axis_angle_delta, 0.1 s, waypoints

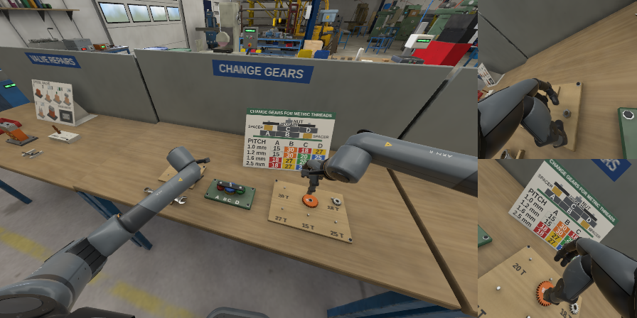R 545 -201 138, 1 0 -100, 100 0 1, 60, tips 17 8 124, 27 85 124, 6 84 125, -13 40 66. L 610 297 43, 0 1 -100, -87 -50 0, 17, tips 17 -23 108, 26 -70 109, 6 -44 75, -13 -40 67. Base. Head 7 42. Camera 133 10 602, 74 9 -67, 12 -99 0

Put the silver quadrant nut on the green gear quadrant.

right position: 0.0 0.0 0.0; rotation: -0.79 0.54 -0.30 0.2; gripper: 6.0; thumb: 0.0 0.0 0.0; index: 0.0 0.1 0.1; middle: 0.0 0.0 0.0; ring: 0.0 0.0 -0.1
left position: 0.8 -0.2 -2.1; rotation: 0.52 -0.40 -0.75 0.1; gripper: 1.2; thumb: 0.1 -0.2 0.0; index: 0.0 0.4 0.0; middle: 0.0 0.0 0.0; ring: 0.0 0.0 0.0
base: 0.0 0.0 0.0
head: 0.2 0.0
